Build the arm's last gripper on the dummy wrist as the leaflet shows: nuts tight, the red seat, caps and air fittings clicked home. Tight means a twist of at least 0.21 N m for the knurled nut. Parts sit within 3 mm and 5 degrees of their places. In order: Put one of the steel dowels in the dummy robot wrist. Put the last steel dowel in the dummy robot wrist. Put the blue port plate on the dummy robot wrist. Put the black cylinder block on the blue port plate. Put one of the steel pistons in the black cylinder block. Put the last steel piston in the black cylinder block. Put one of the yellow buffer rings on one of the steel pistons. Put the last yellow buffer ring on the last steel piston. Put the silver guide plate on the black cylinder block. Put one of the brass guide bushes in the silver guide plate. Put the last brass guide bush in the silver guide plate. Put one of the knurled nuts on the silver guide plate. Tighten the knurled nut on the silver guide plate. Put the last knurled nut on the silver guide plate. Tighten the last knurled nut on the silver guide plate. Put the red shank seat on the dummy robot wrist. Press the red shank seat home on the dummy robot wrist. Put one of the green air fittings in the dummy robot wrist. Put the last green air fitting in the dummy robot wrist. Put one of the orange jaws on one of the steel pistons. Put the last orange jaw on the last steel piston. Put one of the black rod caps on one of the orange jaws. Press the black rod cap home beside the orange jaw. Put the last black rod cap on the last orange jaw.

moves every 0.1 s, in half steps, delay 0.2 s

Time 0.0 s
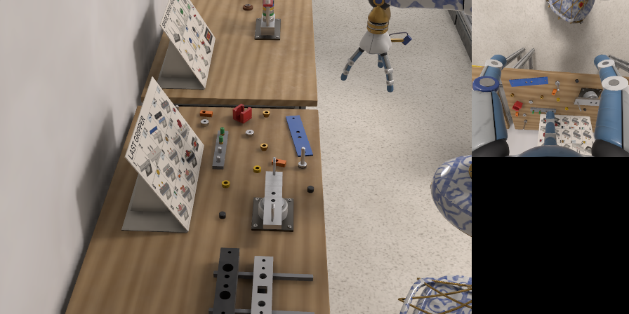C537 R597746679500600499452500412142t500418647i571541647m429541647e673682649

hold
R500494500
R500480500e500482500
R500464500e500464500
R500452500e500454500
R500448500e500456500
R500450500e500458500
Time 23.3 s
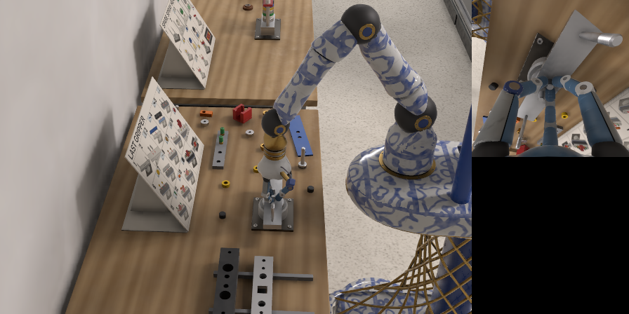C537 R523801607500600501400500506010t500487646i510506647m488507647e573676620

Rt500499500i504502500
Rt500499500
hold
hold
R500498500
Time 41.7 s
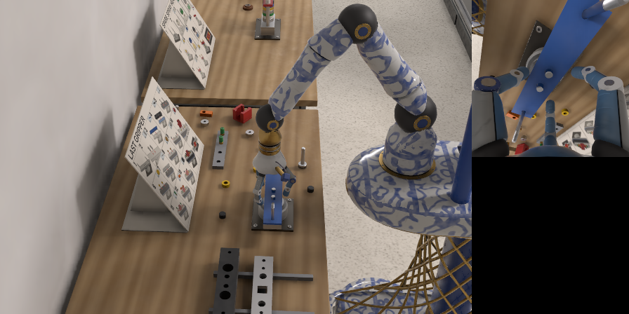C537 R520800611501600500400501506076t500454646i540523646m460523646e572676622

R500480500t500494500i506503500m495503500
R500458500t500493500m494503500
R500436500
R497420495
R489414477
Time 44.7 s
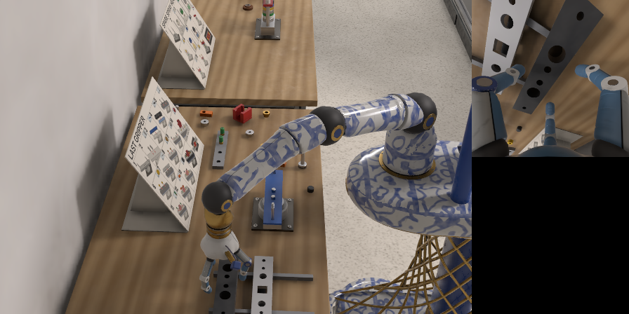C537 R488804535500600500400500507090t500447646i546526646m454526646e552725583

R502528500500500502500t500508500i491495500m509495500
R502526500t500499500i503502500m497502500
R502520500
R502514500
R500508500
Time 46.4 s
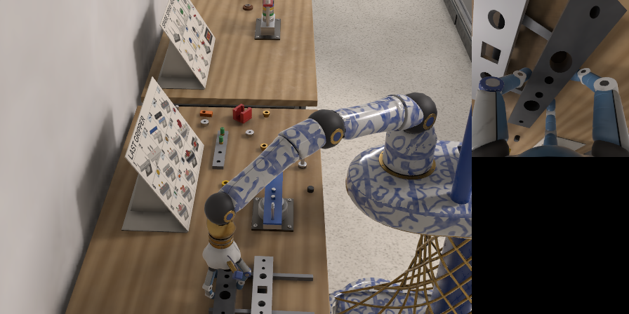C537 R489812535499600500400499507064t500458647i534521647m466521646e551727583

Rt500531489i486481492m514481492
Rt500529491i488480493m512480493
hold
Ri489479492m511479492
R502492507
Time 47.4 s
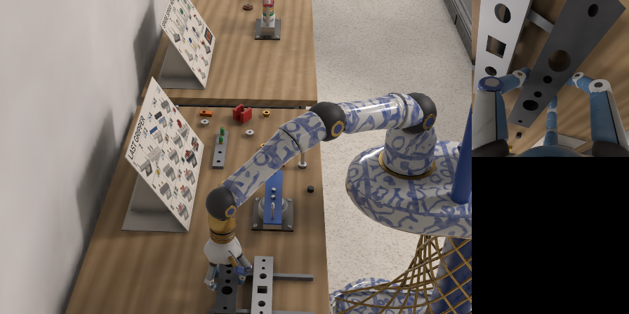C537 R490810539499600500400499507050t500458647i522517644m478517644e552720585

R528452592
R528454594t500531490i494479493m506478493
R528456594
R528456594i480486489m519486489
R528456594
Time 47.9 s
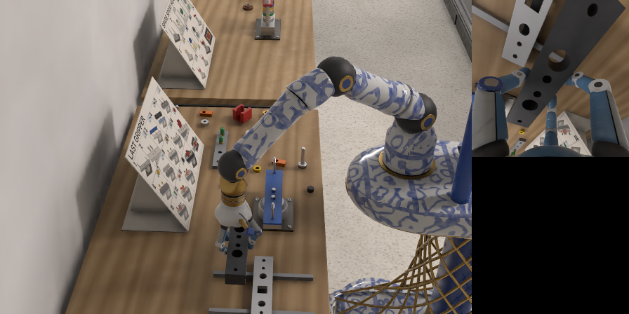C537 R496799561498600499400498506050t500457647i523516644m477516644e558696599

R528456594
R528456594i485482490m514484491
R528454594i490481492m511483492
R526456591
R525460587m510482493
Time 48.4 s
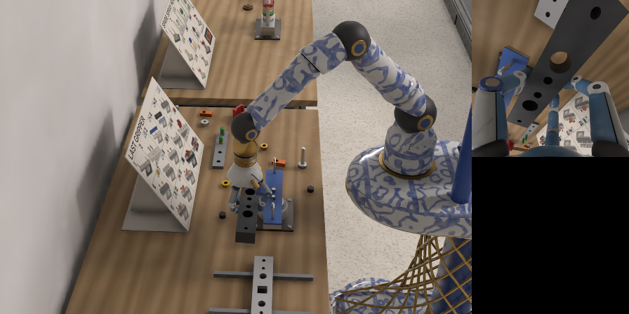C537 R503788586498600499400498506044t500458647i516518642m484518642e568681613

R523466580i491480492m509482493
R520472569
R514486551
R507502529
R503508513i492480493m508481493
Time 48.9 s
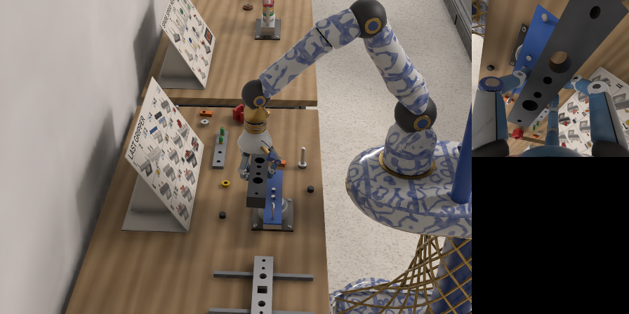C537 R510779608498600499400499506044t500458647i517518643m483517643e578672623

hold
hold
hold
Ri493479493m507481494
hold
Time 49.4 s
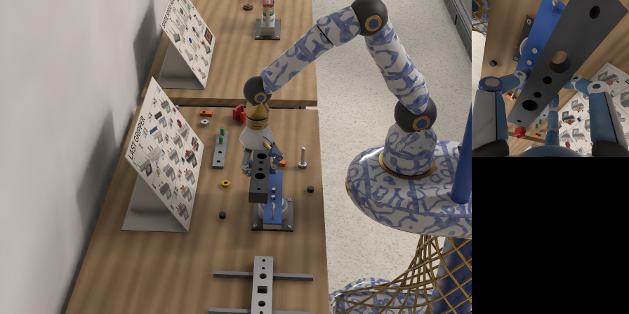C537 R511780612499600500400499506044t500458647i517518643m483517643e578672625

R502496500
hold
Ri494479493m506481494
R502496500500500498500
R506496500
R511498499i495479493m505480494
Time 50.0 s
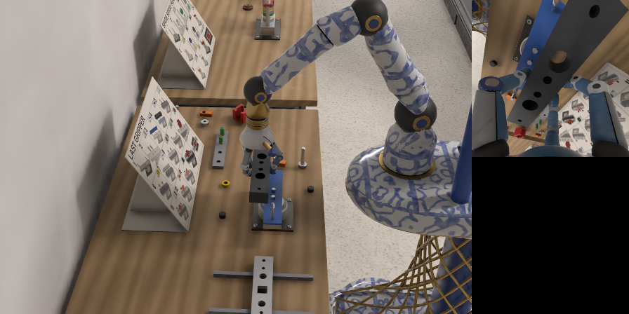C537 R511780612499600500400499506044t500458647i517517643m483517643e579672625

R513498499500498498500
R513496499
R511496499i496479494m504481494
R511498499500500498500
R511498499m503480495
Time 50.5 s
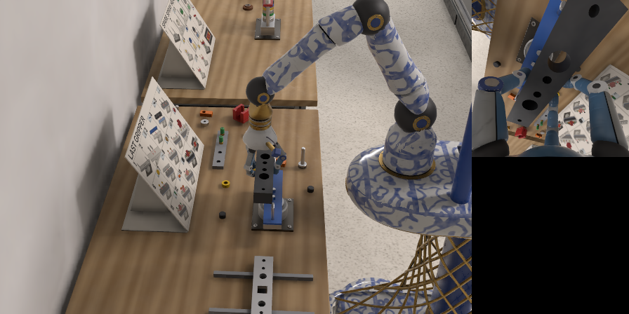C537 R514780611500600500400500506044t500457647i518517643m483517643e580671624

R511496499500498498500
R513496499i497478494m502480495
R513496499500500498500
R511496499500500498500
R511498499
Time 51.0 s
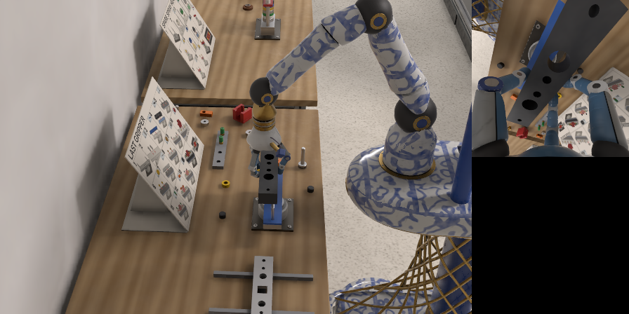C537 R517780611501600501400501505045t500457647i518516643m483516643e581671624

R513498499500498498500
R513498499i498479494m501480494
R511498499500500498500
R506500500
R504504501
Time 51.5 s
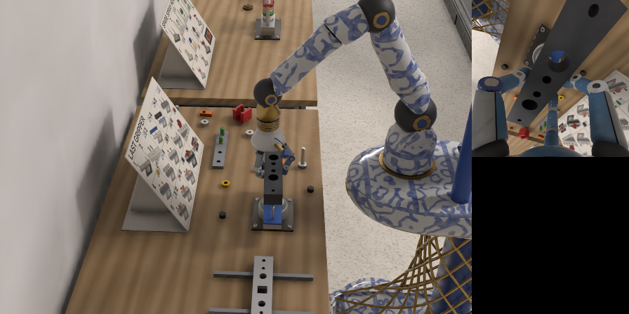C537 R520781611502600501400502504045t500457647i518516643m483516643e583670624

R502508500
R500508500
R500508500
R502508500
R502508500
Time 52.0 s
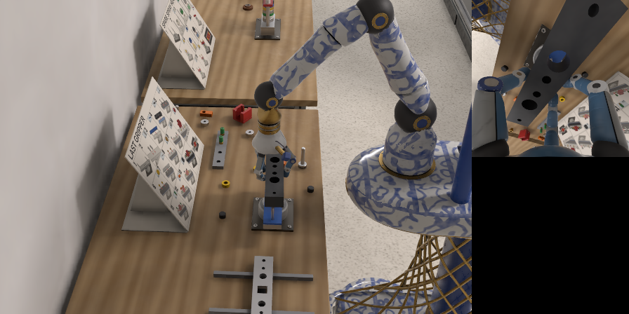C537 R520783611503600501400503504045t500456647i518516643m483516643e582670624

R500510500
R500510498
R500496500
R500496498i500480496
hold
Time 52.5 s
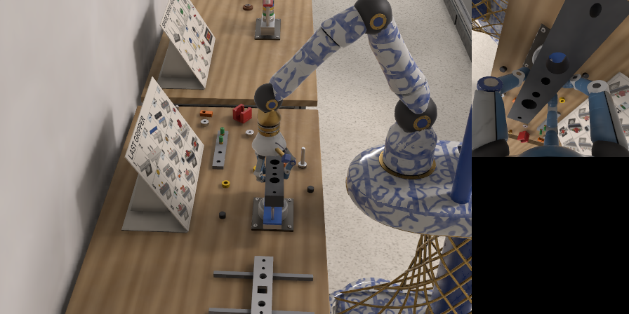C537 R520785611503600501400503504044t500456647i517516642m482515643e581671624

R502498499
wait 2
R494482499
R486470498
R471472501
R460486502
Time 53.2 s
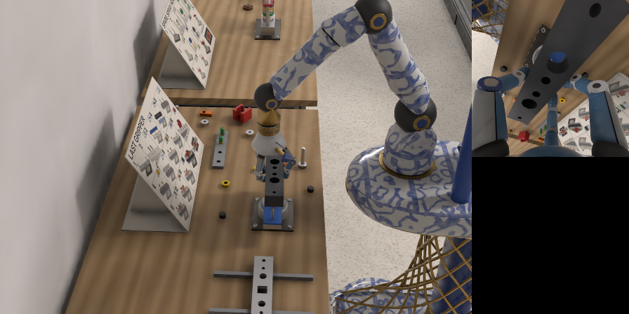C537 R520783611503600501400503504045t500456647i518516643m482515643e581671624

R465494501
R477496500
R491496502
R498496501
hold
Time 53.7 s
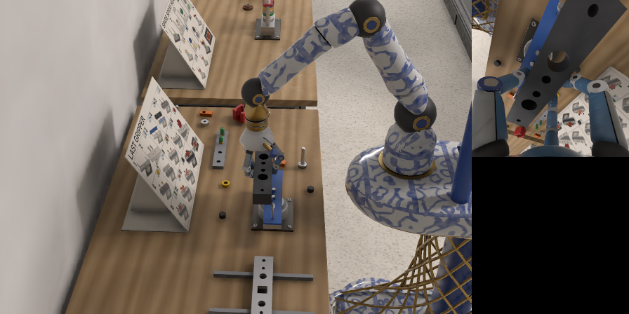C537 R512780611503600501400503504045t500456647i518516643m482515643e577673624

hold
hold
R502496500
R506496500
R511498499
R513498499
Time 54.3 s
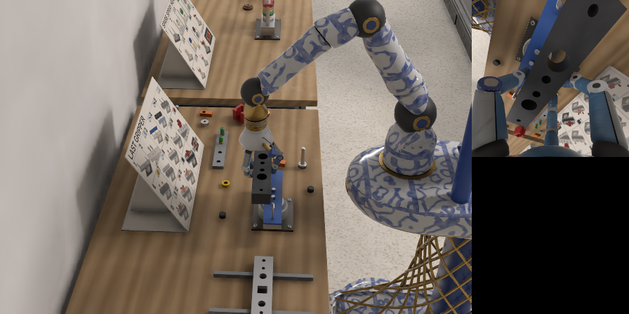C537 R512780611503600501400503504045t500456647i518516643m482515643e577673624

R513496499
R513496499500502500500
R513496499
R512496501
R510496501
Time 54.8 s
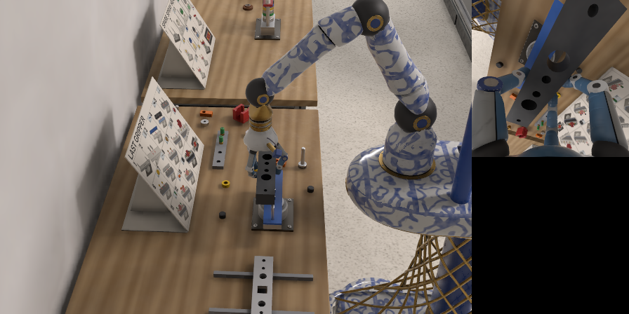C537 R515780611502600501400502505045t500456647i518516643m482515643e579672624

R510496501
R513498499t500533489m501481496
R513498499
R511498499
R510498501
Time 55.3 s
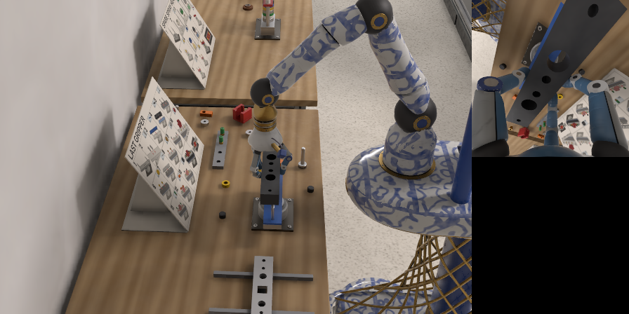C537 R518781611502600501400502505045t500456647i518516643m482515643e581671624

R508502500
R504504501
R502506500
R500508500
R500508500
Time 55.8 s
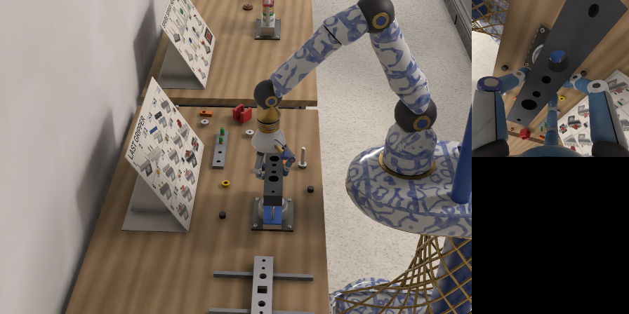C537 R520782611502600501400502505045t500456647i518516643m482515643e582670624

R500508500
R500508500
R502506500
R502506500
R500508500
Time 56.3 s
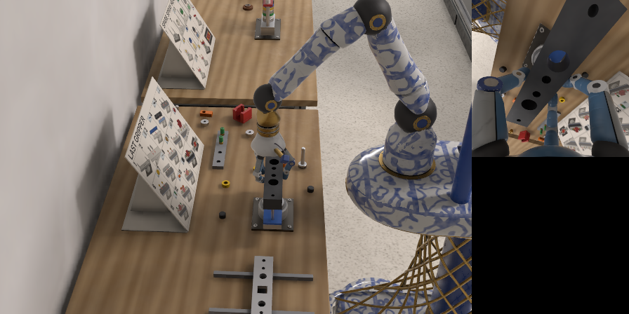C537 R520785611503600501400503505045t500456647i518516643m482515643e580671624

R500508500
R500508500
R502508500
R502508500
R500506500
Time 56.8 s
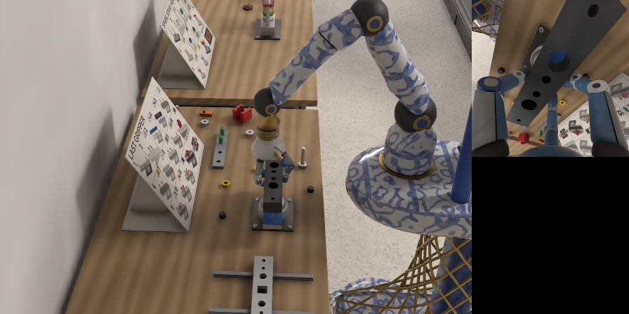C537 R520788611503600501400503505045t500456647i518516643m482515643e579672624

R500506500
R500506500
R500508500
R500508500
R500508500
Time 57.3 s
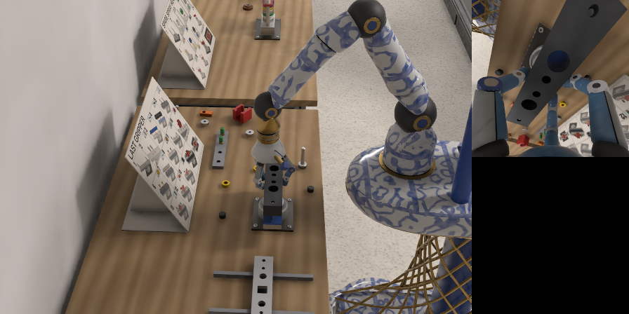C537 R520791611503600501400502505045t500456647i518516643m482515643e577673623

R500506500
R500506500
R502506499
R502508499
R500508500
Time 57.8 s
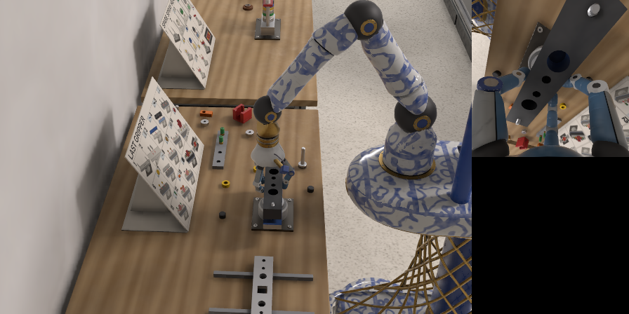C537 R520794611503600501400503505045t500456647i518516643m482515643e575674623

R500508500500500500500
R500508500
R502508500
R500504500
R500500500
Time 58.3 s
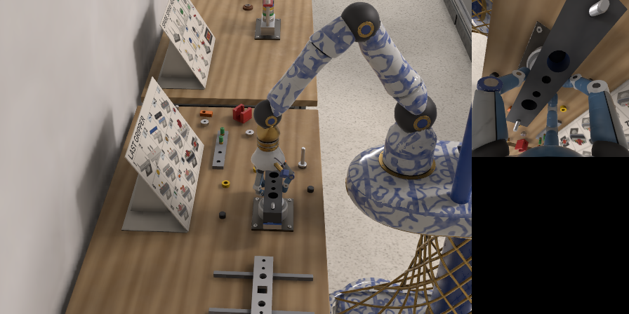C537 R520797611502600501400502505045t500456647i518516643m482515643e574675623

hold
hold
R500496500
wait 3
R500500500t500521495i497490498m502490498
R500502500t500504500i500498500m500498500
Rt500499500i501500500m499500500
Rt500499500i502500500m498500500
Rt500499500i503500500m497500500
Rt500498499i503501500m497501500
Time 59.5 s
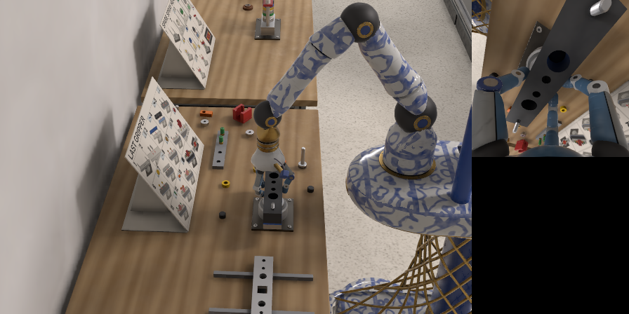C537 R520797611502600501400502505047t500454647i518517643m483516644e573675622

Rt500493500i513505502m487505502
Rt500493500i521508503m478508503
Rt500497500i518505502m481506502
Rt500502500i510502501m490503501
Rt500504500
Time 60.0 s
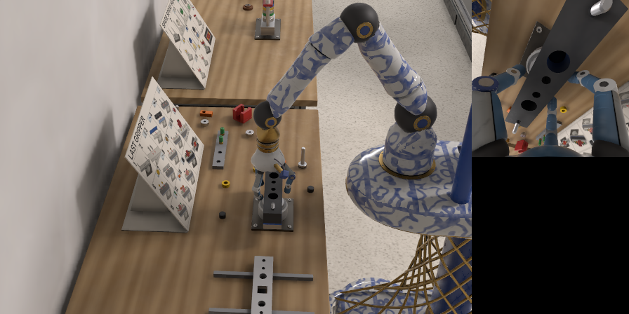C537 R520797611503600501400503505073t500447647i533523646m467522646e573676622

Rt500505500
Rt500505500
hold
hold
hold
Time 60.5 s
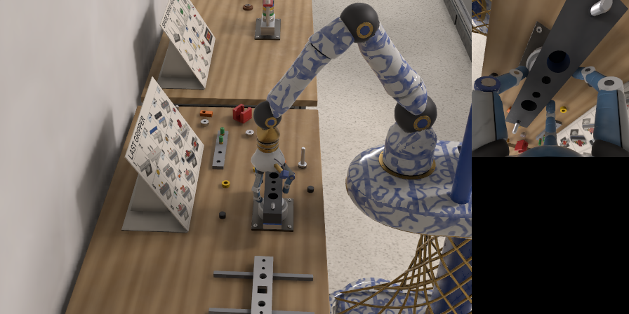C537 R520797611503600501400503505077t500453647i539523646m461524646e573676622

R500478500i497498501m503497501
R501456502i492495501m508494501
R505438512i490494500m510493500
R514432526i490494500m511494500
R529446555500500500500i489493500m511494500
R543468581t500505500i496497499m504498499
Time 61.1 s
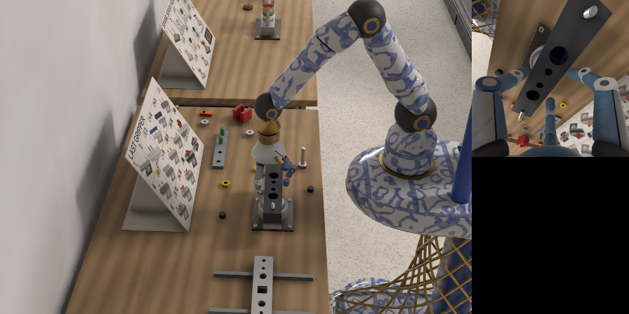C537 R520789611502600501400502505066t500454647i533519647m467519647e578672624

R550490597500502500500t500515498i488493495m512493495
R553504600t500504500i497498500m503498500
R553510598500500500500t500505500
R552512598t500507500
R553514598502502500500t500512500
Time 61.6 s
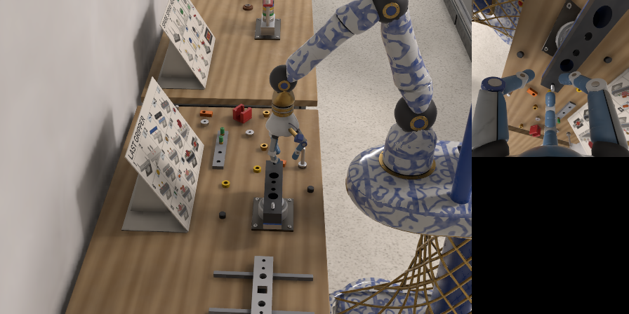C537 R531782632501600500400501506039t500464646i520511644m480512645e592666631

R553516598502502500500t500505499i493496498m507496498
R551524593t500511495i482490491m518490491
R544532586t500503500i501501500m499501500
R532544562t500505500i498499499m502499499
R520552536t500498503i510506504m489506504
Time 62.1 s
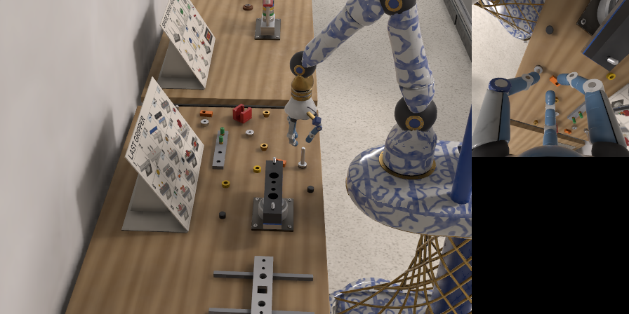C537 R545786658500600500400500506025t500473645i515509644m485509644e597665637

R509548515
R503536505
R500518500i503502501
hold
R500500500500500502500
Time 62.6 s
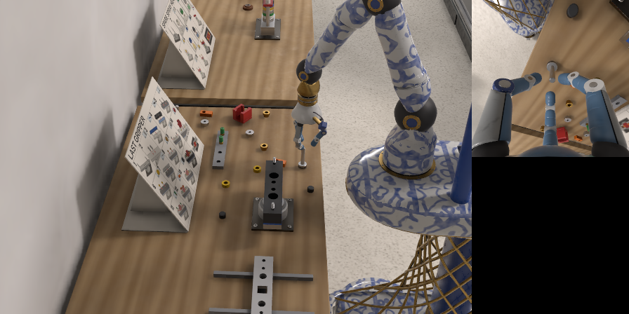C537 R550798668500600500400500506033t500475647i521512646m479512646e589668643

hold
hold
hold
R498508500t500505500i496498500m504498500
R496516501
